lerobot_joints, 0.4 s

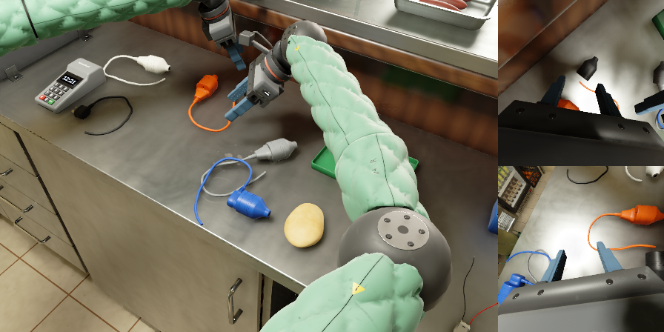R joints 90 14 -94 57 -47 78 97, 938 101 95, -34 58 -74, 87 50 0, 58. L joints 91 28 -89 59 -83 69 -23, 1084 183 112, 26 -28 -92, -79 -61 -4, 57. Torso joints 647. Camera 321 -343 698, 58 38 -72, 55 -84 0
{"right_j1.pos": 89.6, "right_j2.pos": 13.8, "right_j3.pos": -93.6, "right_j4.pos": 57.1, "right_j5.pos": -46.7, "right_j6.pos": 78.1, "right_j7.pos": 97.3, "right_grip.pos": 53, "left_j1.pos": 91.0, "left_j2.pos": 27.9, "left_j3.pos": -89.4, "left_j4.pos": 58.5, "left_j5.pos": -83.4, "left_j6.pos": 69.0, "left_j7.pos": -23.4, "left_grip.pos": 52, "t1.pos": 646.7}

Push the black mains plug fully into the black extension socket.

{"right_j1.pos": 89.6, "right_j2.pos": 13.8, "right_j3.pos": -93.6, "right_j4.pos": 57.1, "right_j5.pos": -46.7, "right_j6.pos": 78.1, "right_j7.pos": 97.3, "right_grip.pos": 53, "left_j1.pos": 87.9, "left_j2.pos": 25.3, "left_j3.pos": -86.0, "left_j4.pos": 53.7, "left_j5.pos": -79.8, "left_j6.pos": 69.1, "left_j7.pos": -44.2, "left_grip.pos": 52, "t1.pos": 646.6}
